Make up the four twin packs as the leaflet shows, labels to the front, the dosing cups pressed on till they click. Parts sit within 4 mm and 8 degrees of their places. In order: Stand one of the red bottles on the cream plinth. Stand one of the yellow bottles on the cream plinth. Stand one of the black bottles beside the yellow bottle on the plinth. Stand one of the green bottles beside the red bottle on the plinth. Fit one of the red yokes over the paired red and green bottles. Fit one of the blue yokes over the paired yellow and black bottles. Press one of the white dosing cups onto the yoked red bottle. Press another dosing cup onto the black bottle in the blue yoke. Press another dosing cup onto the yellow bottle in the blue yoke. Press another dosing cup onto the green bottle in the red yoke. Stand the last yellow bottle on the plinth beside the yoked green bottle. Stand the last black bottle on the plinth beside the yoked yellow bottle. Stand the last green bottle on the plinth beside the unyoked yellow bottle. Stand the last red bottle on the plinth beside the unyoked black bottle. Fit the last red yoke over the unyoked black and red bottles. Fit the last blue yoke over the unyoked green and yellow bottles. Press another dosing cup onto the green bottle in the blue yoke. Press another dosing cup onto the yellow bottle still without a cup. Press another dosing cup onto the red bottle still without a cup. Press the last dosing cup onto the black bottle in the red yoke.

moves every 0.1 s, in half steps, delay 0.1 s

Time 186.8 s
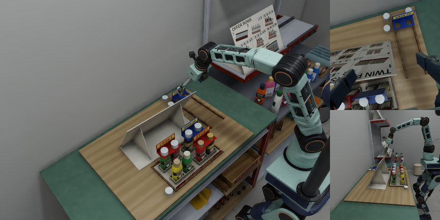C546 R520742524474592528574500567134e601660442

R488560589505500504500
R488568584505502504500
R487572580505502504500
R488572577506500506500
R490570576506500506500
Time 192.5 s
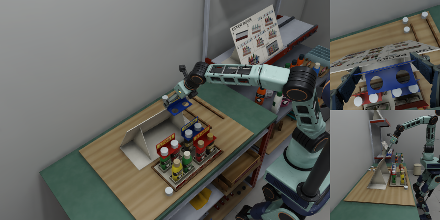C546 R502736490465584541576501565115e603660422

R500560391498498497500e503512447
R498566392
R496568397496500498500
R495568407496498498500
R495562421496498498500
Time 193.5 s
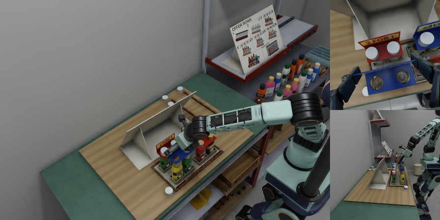C546 R501765446467587538575500566115e601667401

R500500500
hold
hold
R500514500
R501528502
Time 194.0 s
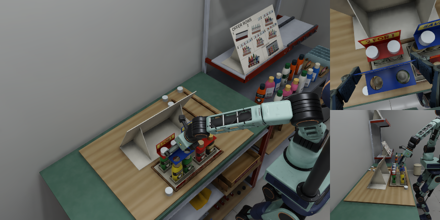C546 R501766446467587537575500566115e601667401

R501530502
R500526500
R500524500
R500524500
R500522500
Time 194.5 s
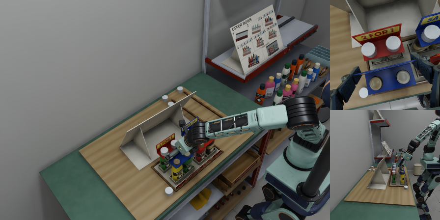C546 R501773446467587537575500566115e598670399

R500520500
R500512500
hold
hold
hold
R500502500500498500512
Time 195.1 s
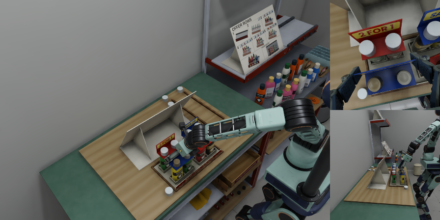C546 R501776446467587537575500566115e597671399

hold
hold
hold
hold
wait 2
Re499488526
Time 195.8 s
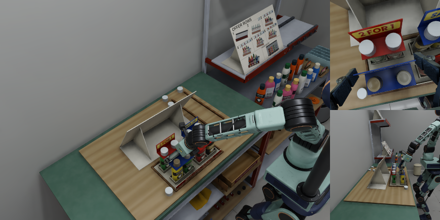C546 R501777446467587537575500567127e597671399

Re498480543
Re498480548
Re497484546
Re498486543
R500500500e496488544
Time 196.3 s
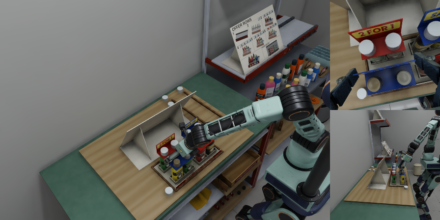C546 R501777446467587537575500567127e596667408

Re496490544
Re497492537
hold
hold
hold
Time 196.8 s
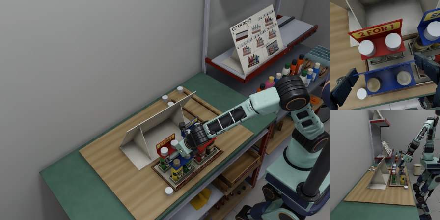C546 R501777446467587537575500567127e596665418

hold
R502496499
R508476493
R514454489
R517436509500496500500
R514428536500492500460
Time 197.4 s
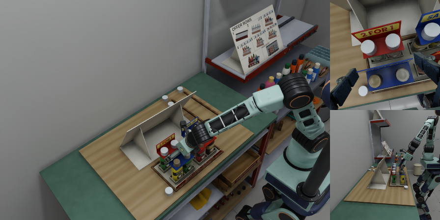C546 R503772445466587537574500567127e599662419

R510428567500490500460
R505432581500490500460
R500434589501490502460
R499436592503490501460
R498440594503492501460
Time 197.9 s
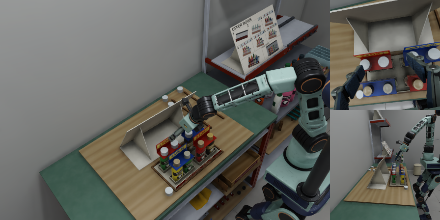C546 R505753462462586534568501573094e611656430

R497446595501492502474
R497448600502492503500
R498458602504492502500
R497472607503490501500
R495488608500490500500
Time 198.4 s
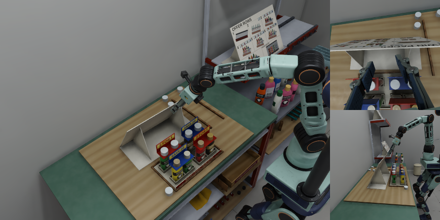C546 R504738488458585532562501579053e613655438

R494504611500490500500
R494522606500490500500
R495538604500490500500
R495548601500490500500
R494554595500492500500
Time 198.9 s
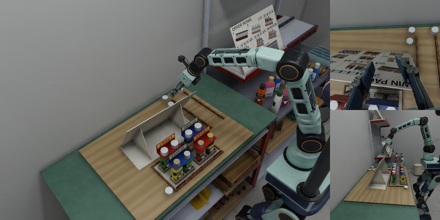C546 R503741518456586527554501584053e603660450

R495560592500492500500
R494568590502492499500
R494572587502494499500
R491574582501496502500
R490576581502496503500
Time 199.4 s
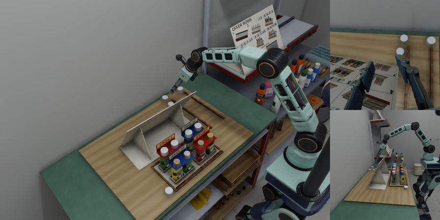C546 R501757543456586524548500588053e593671468

R491576578503498505500
R489580574504500507500
R484582570504502507500
R480586563504502507500e476572549
R475582555504502507500
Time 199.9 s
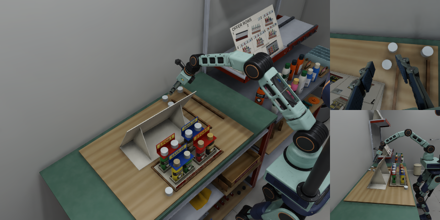C546 R498779564452584525547501588053e587688486

R470576544503502505500
R474558530502502503500
R479538515
R486516504
R495504499503500501500
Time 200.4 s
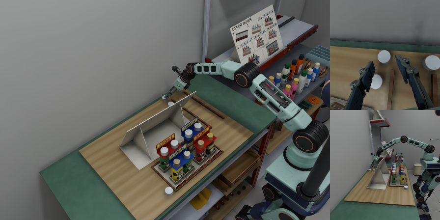C546 R492796575450582526548501588053e582707495

hold
hold
hold
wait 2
R499500498
hold
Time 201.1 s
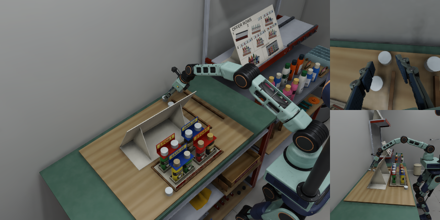C546 R491797575449582527548500588053e581707495

hold
hold
R491512505
R485526509
R481536511
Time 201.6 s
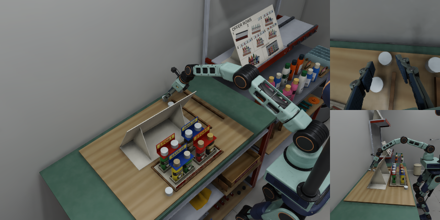C546 R490799575449582527548500588053e581708495

R481532511
R483526510
R486520508
R493510504
hold
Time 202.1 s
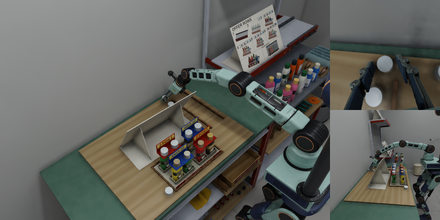C546 R486806578450582527548500588053e577720497

hold
hold
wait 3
R501500502
hold
hold
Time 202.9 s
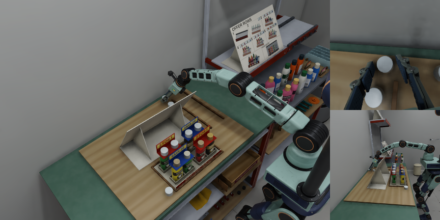C546 R486806578449582527548500588053e577720497

hold
R500500500500500500460
R500500500500500500460
R500500500500500500460
R500500500500500500460
R500500500500500500464
hold
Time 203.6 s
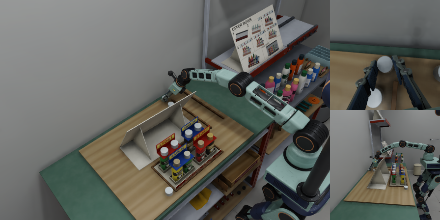C546 R486806578449582527548500588036e577720498

hold
Re512498509
hold
Re519500516
hold
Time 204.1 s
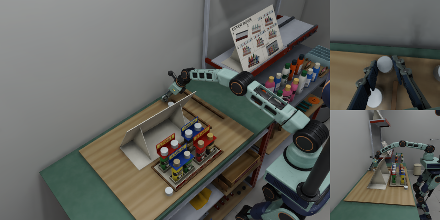C546 R486806578449582527548500588036e579720499

R500498500e518502517
R498476497
R500450493
R502422476499502498500
R505412457497504495500
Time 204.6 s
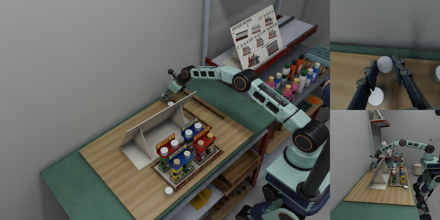C546 R486801577449582528548500588036e583717501

R507408442496504493500
R509414429495504491500
R510420424495506491500
R509424422496506493500
R510422419497506495500
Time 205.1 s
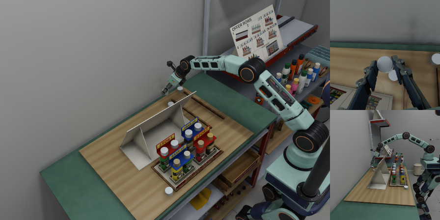C546 R488778561454585527551500586036e585694489

R513426420497506495500
R513426417496506498500
R514428419499506498500
R516430418500506500500
R516430414501506502500
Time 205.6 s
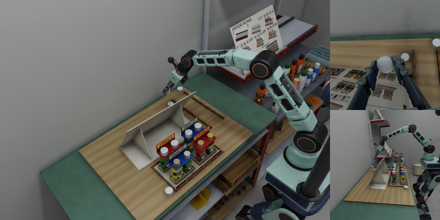C546 R491757539458586528556500583036e591675471

R519432411501506502500
R521438410501506502500
R522446408502508503500
R521452403502508503500
R523464398504508502500
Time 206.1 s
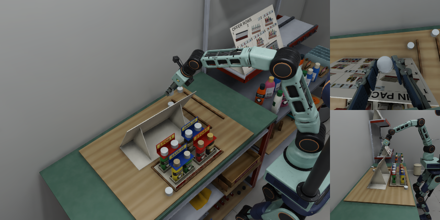C546 R496740516457584533561501579036e602661453

R524478397503508501500
R525496394501506502500
R527510393501506502500
R524526397500508500500
R524536399499508498500
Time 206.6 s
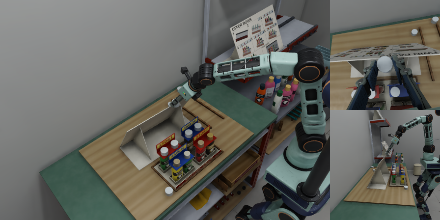C546 R503736487456582538566501575036e615655440

R523546402499508498500
R524550404500508500500
R522556408500508500500
R521560410499508498500
R519562419499506498500
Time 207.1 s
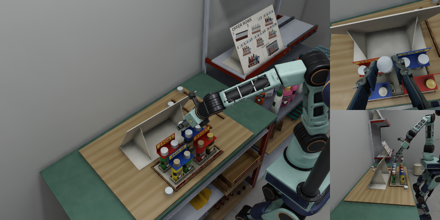C546 R510748461459582541572500570036e618654434

R516560430498506501500
R511550452
R505538474499502498500
R504522491
hold
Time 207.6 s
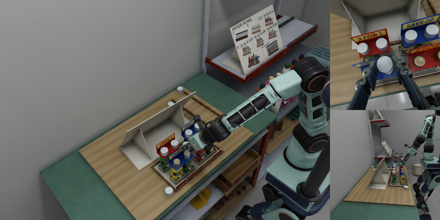C546 R513762445462582543575500566036e611656429

R500500500498500501500
hold
hold
R500512500
R500526500
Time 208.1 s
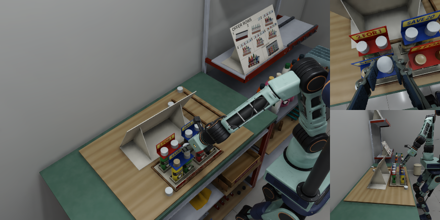C546 R513763445462582542575501566036e611656429

R500536500
R500534500
R500528500
R500522500
R500512500
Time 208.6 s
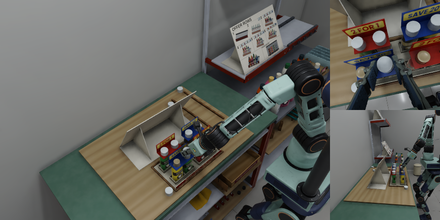C546 R513771445462582542575501566036e606658427

R500504500
R500500500499500498500
hold
hold
R500512500
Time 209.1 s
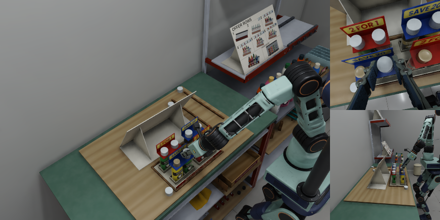C546 R513773445462583542575500566036e605658427

R500522500
R500524500
R500518500
R502520499
R500522500
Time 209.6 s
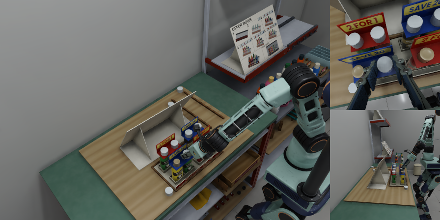C546 R513776445462582542575501566036e603659426

R500522500
R500520500
R500512500
R500502500
R500494500
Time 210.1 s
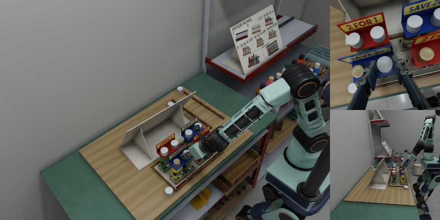C546 R513776445462582543575501566036e603659426

R500490500
hold
hold
hold
R500498500
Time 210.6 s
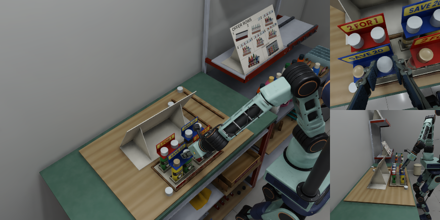C546 R513775445462583542575500566036e604659427

hold
R500504500
R500508500500500500511
R500506500
hold
hold
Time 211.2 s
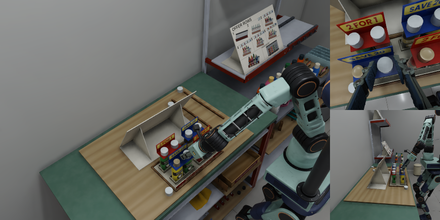C546 R513776445462583542575501566047e604659427

hold
hold
R509482495
R516464488
R513472490e523490514
R504492495e503498517
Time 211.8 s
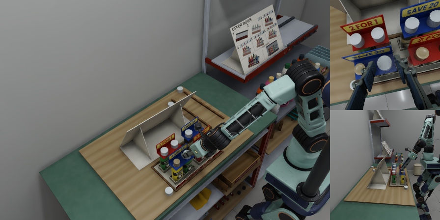C546 R515771443462583542575501566047e607658427

Re496500516
R500486512500498500506
R503454536
R505432558500496500500
R502426573
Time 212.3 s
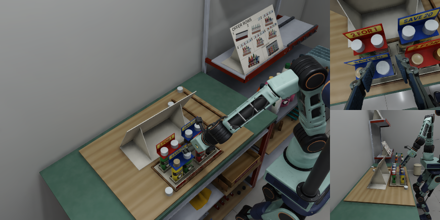C546 R516764448462582542574501567053e611656432

R499428584500498500500
R498434590
R496438594
R493444597
R493450600
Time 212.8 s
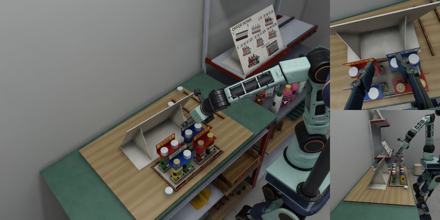C546 R515746471461583541573501568053e622653437

R494458602
R492464607
R493474609501502502500
R494486611500502500500
R496500610500502500500
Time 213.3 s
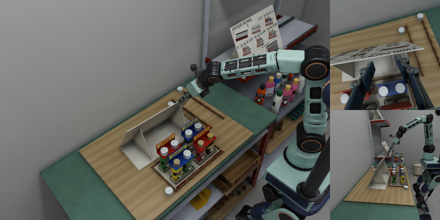C546 R513736500461583541573501568053e620654442

R497516611499502498500
R498530606
R503542601499502498500
R505552597
R505558593499500498500
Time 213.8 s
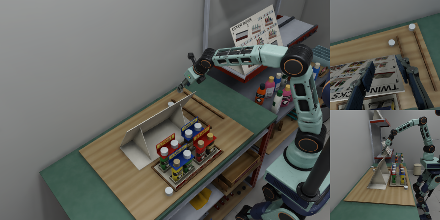C546 R513744529464584540575501567053e609658453

R507562589
R507564589500500500500
R509566588500500500500
R507570589
R508568586
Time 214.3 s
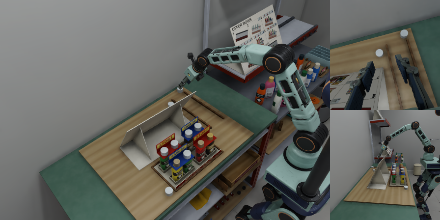C546 R515761554465585538574500567053e600668470

R508566586
R506566587
R504570588501502502500
R500572586502502503500
R495572578
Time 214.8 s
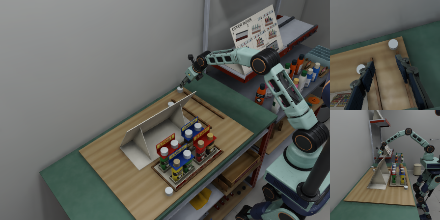C546 R517780578465585539575501566053e595684489

R490572569
R485564553
R486548534
R489526516504500502500
R493510504
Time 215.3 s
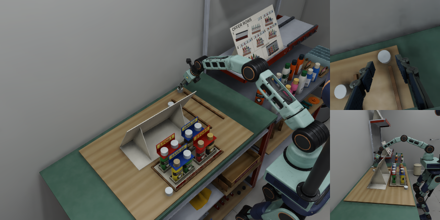C546 R514796593464585539575501566053e591704502

hold
hold
hold
hold
R494512506
R488526512
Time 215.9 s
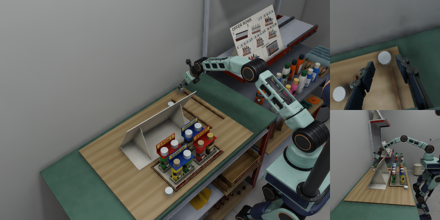C546 R514797593464584540575501566053e591705502

R483534515
R484534516
R488528514
R492522510
R496510505
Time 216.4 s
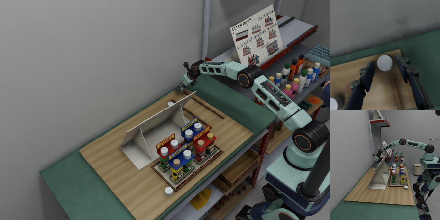C546 R510805597464584540575501566053e588716505

hold
hold
hold
R500500500500500500460
R500500500500500500460
R500500500500500500460
